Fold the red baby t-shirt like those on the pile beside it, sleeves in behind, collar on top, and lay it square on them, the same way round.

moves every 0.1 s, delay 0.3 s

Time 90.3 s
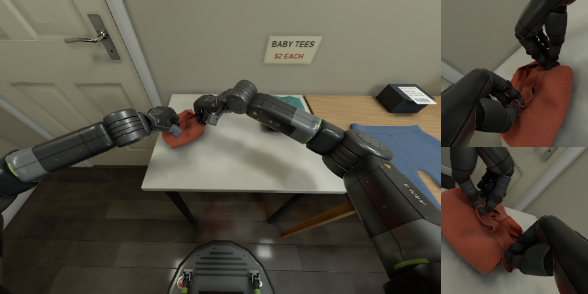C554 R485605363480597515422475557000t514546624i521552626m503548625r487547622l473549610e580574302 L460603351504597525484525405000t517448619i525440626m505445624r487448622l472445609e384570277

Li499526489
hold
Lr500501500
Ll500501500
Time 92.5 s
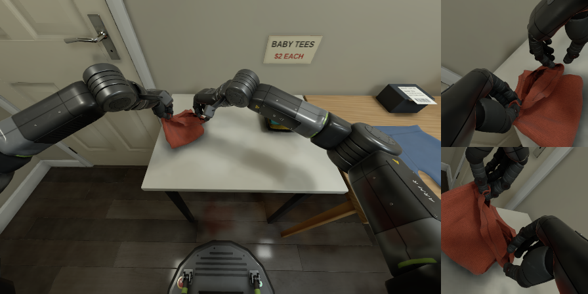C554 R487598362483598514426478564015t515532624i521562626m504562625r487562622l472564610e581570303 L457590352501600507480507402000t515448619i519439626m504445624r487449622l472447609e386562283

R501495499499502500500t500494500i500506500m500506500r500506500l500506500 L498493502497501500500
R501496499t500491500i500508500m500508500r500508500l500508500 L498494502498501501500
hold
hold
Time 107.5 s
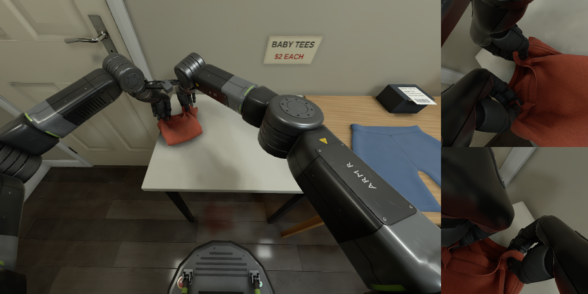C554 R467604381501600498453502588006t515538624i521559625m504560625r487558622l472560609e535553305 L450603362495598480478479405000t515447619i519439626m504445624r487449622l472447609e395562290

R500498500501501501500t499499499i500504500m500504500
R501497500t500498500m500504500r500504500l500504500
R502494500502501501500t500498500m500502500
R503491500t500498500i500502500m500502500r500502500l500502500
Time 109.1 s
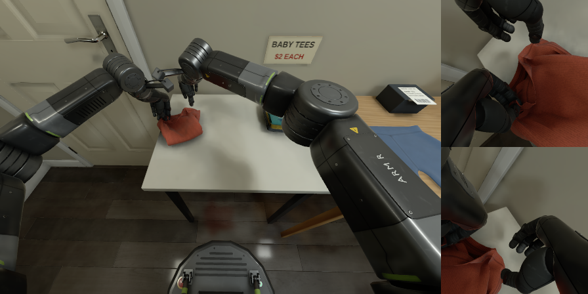C554 R473592379498600505456495590035t515522624i521572625m504572625r487573622l472574609e549547308 L450603363497598479483479404000t515447619i519439626m504445624r487449622l472447609e395562291

R535490471m500501500 L498499501500488501500
R532492472499498500500i500501500m500501500r500501500l500502500 L499499502499487500500
R529494473498498499500 L499499502499487500500
R527495474497498499500t500499500i500502500m500501500r500501500 L499499502500487500500e504496504
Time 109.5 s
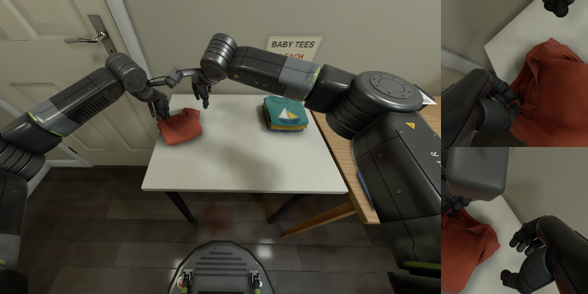C554 R488586369498600505455494589039t515520624i521574625m504574625r487575622l472576609e571544307 L449603364500598478498478402000t516447619i519439626m504445624r487449622l472447609e396562291

R525495473498497499500 L498499501500487500500
R523495474498497499500t500499500m500501500r500501500 L498498501499487500500
R521496474498498499500 L499499501499488500500
R519497476t501499500m500501500r501501500l501501500 L499499501499489501500
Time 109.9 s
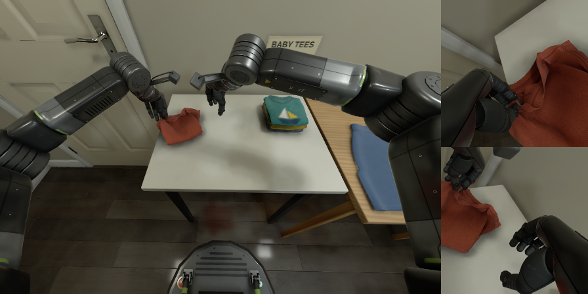C554 R500584357498600504453496588041t515519624i521575625m504575625r487575622l472578609e586543303 L448603365505597478517477404000t516447619i519439626m504445624r487449622l472447609e397562293

R517498478498498499500 L499499501500490501500
R515499480t500499500i500501500m500501500r500501500 L499498501500491500500
R513499483 L499499500500492500500
R509499488499499500500 L499499500500495500500
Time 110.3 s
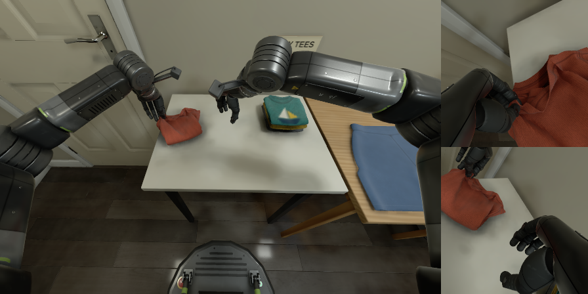C554 R509583346499600502450498587043t515518624i521576625m504576625r487576622l472578609e597542298 L447603365509597478534476409000t516447619i519439626m504445624r487449622l472447609e399561294

R504499494 L500499499
R501499498
hold
hold
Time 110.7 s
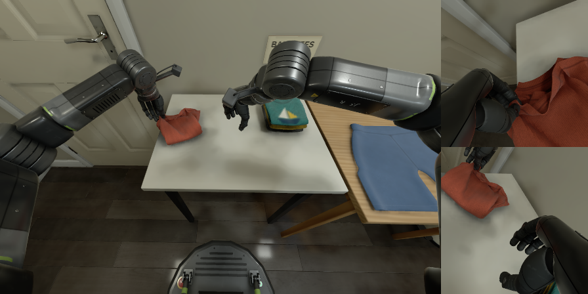C554 R514583340500600500449500586045t515517624i521577625m504577625r487577622l473579609e603542295 L447603366511597479544476413000t516447619i519439626m504445624r487449622l472447609e400562295

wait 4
L502499501500499500500
R500499499 L504500502500498500500
L506500503
L506500503500498500500
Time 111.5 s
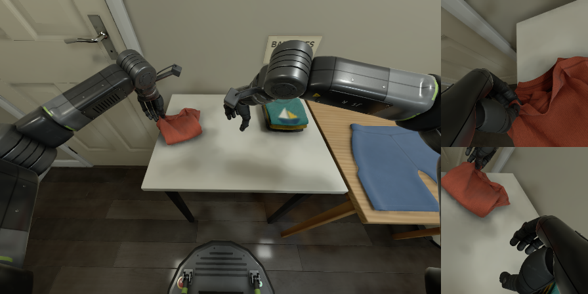C554 R515583339500600500448500586045t515517624i521577625m504577625r487577622l473579609e603542295 L447603366511597479544476413000t516447619i519439626m504445624r487449622l472447609e400562295

L505500503
R500499499 L504499502t504477486
L502499502501499501500t503485492i501521491m501506497r500498500l500498500
L500498502502499501500t500503501i502511496m501501499r500495500l500495500
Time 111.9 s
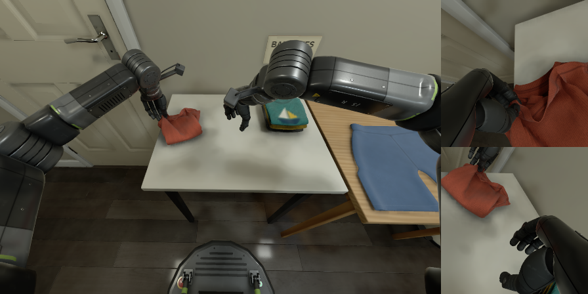C554 R515583339500600500448500586045t515517624i521577625m504577625r487577622l473579609e603542295 L449604368512597479546475415000t516447619i519439626m504445624r487449622l472447609e403562297

L499498502503500501500t499518506i501502499m500495501r500492500l501494500
L499498501503500502500t498519506i500503499m500496501r500494500l500494500
L499499501503500502500t498523506i499499499m500492501r500492500l500493500
L500499502t499510502i500499500m500497501r500497500l500496500
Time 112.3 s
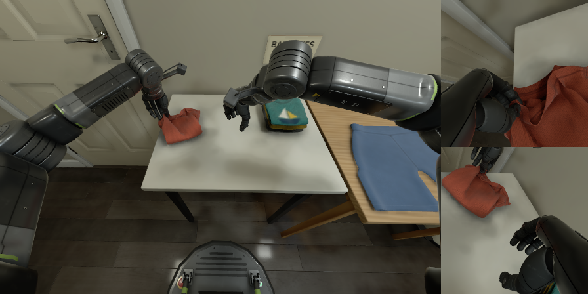C554 R514583339500600500448500586045t515517624i521577625m504577625r487577622l473579609e603542295 L450604369511597480547477415000t517449619i522439626m504445625r487446622l472444609e404562298

L499499502502500501500t500507500i500494500m500495500r500494500l500493500
L499499502503500501500t500499499i500498500m500500499r500499500l500498500
L499498502503500502500t500503499i500494500m500495499r500494500l500494500
L499498501502500502500t500500499i500499500m500499500r500499500l500499500
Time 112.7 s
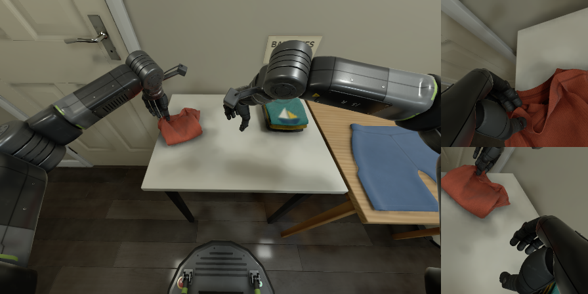C554 R514583339500600500448500586045t515517624i521577625m504577625r487577622l473579609e603542295 L449604370509598484547481414017t515470625i521439625m504438626r487438622l473437609e404562298

L499498503502500501500t500504500i500496500m500495500r500495500l500495500
L498498505503501501500t500502500m500498500r500498500l500498500
L497498506t500504500i500496500m500496500r500496500l500496500
L496497506502501501500r500498500l500498500
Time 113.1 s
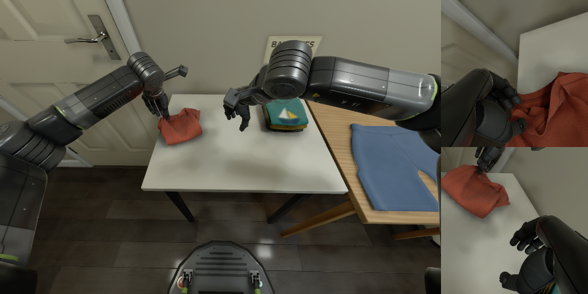C554 R515583339500600500448500586045t515517624i521577625m504577625r487577622l473579609e603542295 L448603372507599487548486413022t515472624i521435625m504435625r487434622l472432609e404562298

L496496506503502502500t500504500i500497500m500497500r500497500l500497500
L496496505504502502500m500498500
L496494503504504501500t500503500i500497500m500497500r500497500l500497500
L497492501503506501500m500497500l500497500
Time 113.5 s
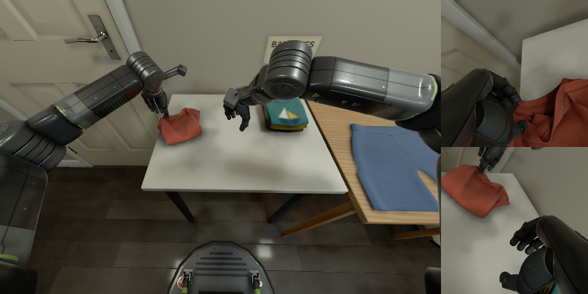C554 R515583339500600500448500586045t515517624i521577625m504577625r487577622l473579609e603542295 L447603375505599490547489412029t515475624i521431625m504431625r487430622l472429609e404562298

L497488500503508501500t500502500i500498500r500498500
L498484500503509501500t500502500i500498500m500498500r500498500l500498500
L498482500503509501500
L499483499503510501500t500502500i500498500m500499500r500498500l500498500e493491496
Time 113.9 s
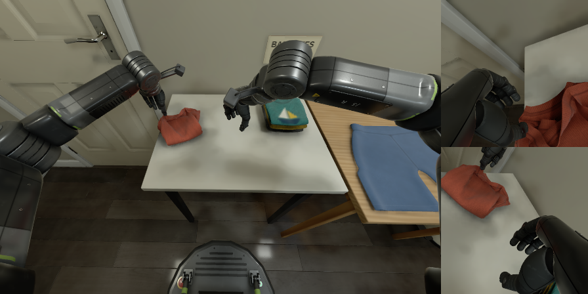C554 R515583339500600500448500586045t515517624i521577625m504577625r487577622l473579609e603542295 L445601376502600495540495409036t515478624i521428625m504428625r487427622l472425609e402561297

L499485499502511501500m500499500l500499500
L499487499501513501500m500499500l500499500
L499489498501514500500
L499489497501515500500t501501500i500499500m500499500r500499500l500499500
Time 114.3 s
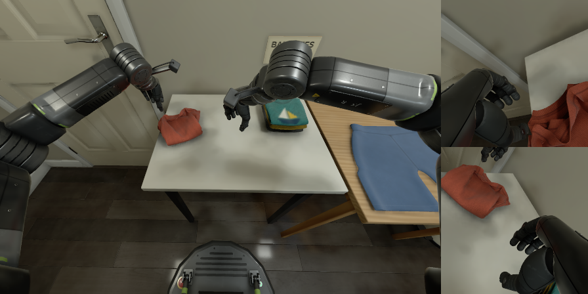C554 R515583340500600500448500586045t515517624i521577625m504577625r487577622l473579609e603542295 L444594377500600499527499404039t514480624i521426625m504426625r487425622l472423609e399559295

L500490495500515500500
L499490495500515500500m500499500l500499500
L499491494500515500500
L499492494500515500500t500501500r500499500l500499500
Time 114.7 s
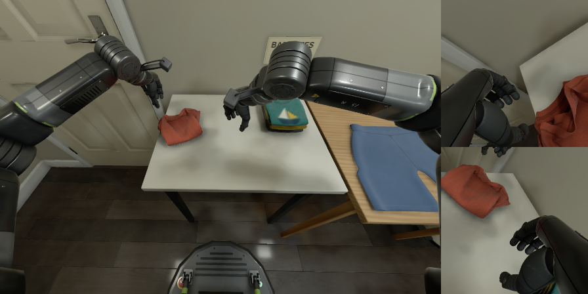C554 R515583340500600500448500586045t515517624i521577625m504577625r487577622l473579609e603542295 L444590376500600500506500400041t515481624i521425625m504425625r487424622l472423609e395557292

L499493493500514499500
L499493493500513499500i500499500m500499500
L499494493500512500500
L500495493500511500500
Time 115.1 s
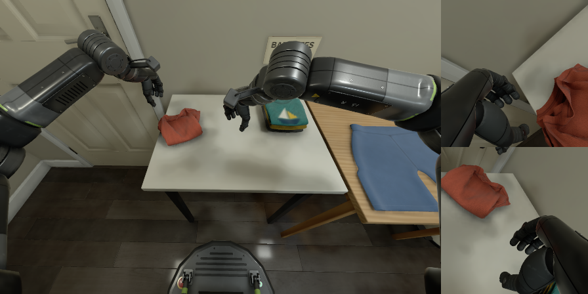C554 R515583340500600500448500586045t515517624i521577625m504577625r487577622l473579609e603542295 L443587374500600500483500401042t515482624i521425625m504424625r487424622l472422609e392556290

L500496493500510500500
L500497493500509500500t500501500l500499500
L500497494500508500500
L501497495500506500500
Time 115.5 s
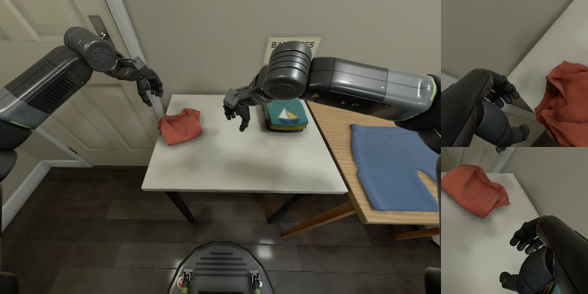C554 R515583340500600500448500586045t515517624i521577625m504577625r487577622l473579609e603542295 L443585372500600500466500406044t515482624i521424625m504423625r487423622l472421609e390557288

L501498497500504500500
hold
hold
hold
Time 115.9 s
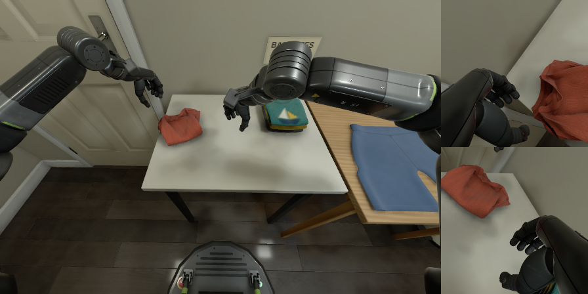C554 R515583340500600500448500586045t515517624i521577625m504577625r487577622l473579609e603542295 L443584370500600500457500410044t515483624i521424625m504423625r487423622l472421609e389557286

R498499505501500500500t500499500m500501500r500501500l500501500 L499499496501501499500l500501500
R496499512502499501500t500498500i500501500r500502500l500502500 L498500494501503499500i500501500r500501500
R494500516503499502500 L496501493502504498500t500495500i500503500m500501500
R493499518503499502500t500498500i500502500m500502500r500502500l500502500 L496502492503506498500t500498500i500502500m500502500r500502500l500501500e491501490
R492499520503498502500 L496502491503507498500t500495500i500503500l500502500
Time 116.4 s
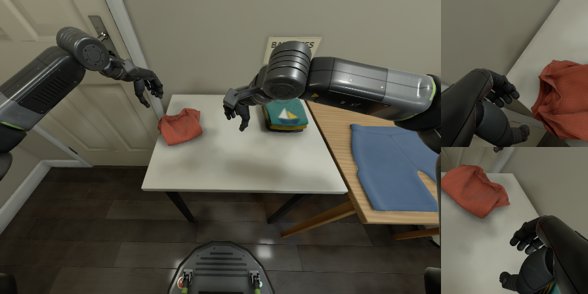C554 R514583341500600500448500586045t515517624i521577625m504577625r487577622l473579609e602542295 L443584369500600501455501411044t515483624i521424625m504423625r487423622l472421609e388557286

R491500522504498503500t500497500i500503500m500503500r500502500l500502500 L495502490503507497500t501490498i500506499m500504499r500503500l500503500
R490501523504498503500 L495503489503507497500t500499500i500501500m500501500r500502500
R490501523504498503500i500502500r500502500l500502500 L495504489504508497500t500494499i500504499m500503499r500503500l500503500
R489502524505498504500t500498500i500502500m500502500r500502500l500502500 L495505490504509497500t499503501i500499500m500501500
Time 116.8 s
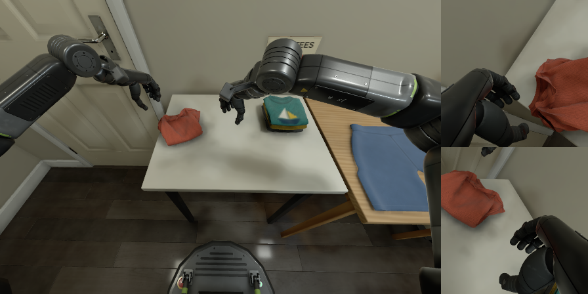C554 R511583349497600504447495584049t515515624i521578625m504579625r487579622l473581609e599544297 L441585366503600504448505415040t515480624i521426625m504425625r487425622l472422609e384558281

R489503524505497504500t500498500i500502500r500503500l500503500 L494506490504509496500t500498500i500502500r500503500l500503500
R488503524505497504500t500498500i500502500m500502500 L495506490504509496500t501490498i500506499m500502500
R488503523506498504500t500498500i500502500m500502500 L496507489505509496500t500499501i500502501m500504501r500503500l500503500
R487505522506498504500t501497500i500503500m500503500r500502500l500502500 L496508490505510496500t500497500i500501500m500501500
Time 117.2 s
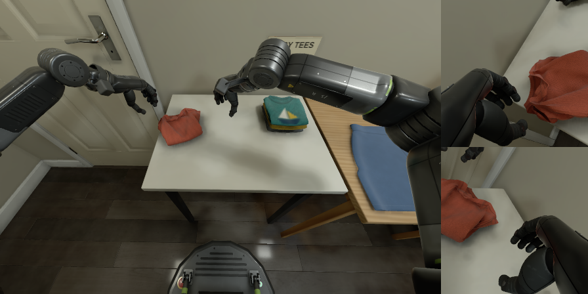C554 R506584360493599510444488582053t515513624i521581625m504581625r487581622l473584609e594546300 L438588363509599509439512422031t515474623i521430625m504428625r487428622l472426609e380560275

R487506521505497504500 L496508491504510496500t500491498i500505499m500504499r500503500l501503500
R486505520505497504500t500497500i500503500m500503500r500503500 L497509492504510496500t500502500i500501500m500503500
R486506518506498504500l500501500 L498509493505510496500t500497500i500503500m500502500r500502500l500503500
R487506516506498504500t500497500i500503500m500503500r500503500 L497510494504509496500t499506502i500498501m500500501l500502500
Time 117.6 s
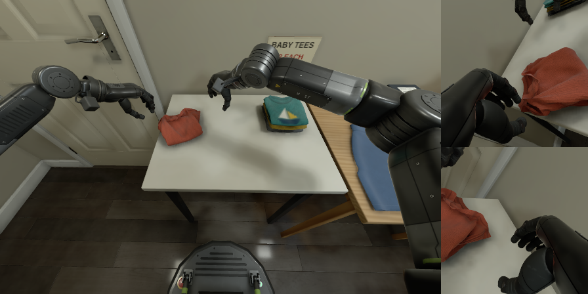C554 R500586370487598516442479579058t515510624i521583625m504584625r487584622l473586609e589550303 L437591359516598514430521432025t515472624i521432625m504430625r487431622l472429609e376563269

R487507514505497504500i500502500m500502500l500502500 L497510494503508495500t500501500i499500500r500502500l500502500
R487507512505497504500t500497500i500503500m500503500r500503500 L499511494503508495500t500492498i500505499m500503499
R486508510505498504500i500501500l500502499 L499511494503508495500t500500501i500502500m500504500r500502500l500502500
R487509508505497504500t500497500i500503500m501503500r500503500l500503499 L500511495502507495500t500495499i500502499m500502499
